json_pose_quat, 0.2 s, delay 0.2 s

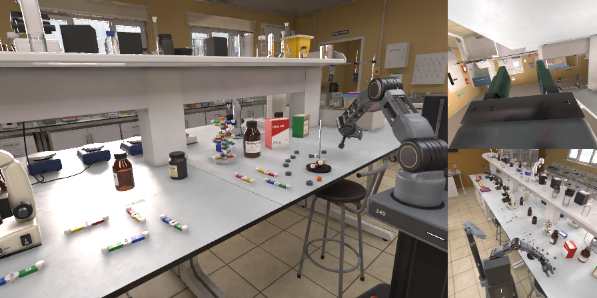R -287 -517 1019, -84 -23 -50, 26 -97 0, 50. Base. Camera 1047 450 1369, -43 -87 -26, -89 45 -5
{"arm": {"position": [-0.287, -0.517, 1.019], "rotation": [0.067, 0.859, 0.114, -0.495], "gripper": 0.050}, "base": [0.000, 0.000, 0.000]}

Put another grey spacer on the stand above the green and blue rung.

{"arm": {"position": [-0.286, -0.518, 1.019]}, "base": [-0.011, 0.000, 0.073]}
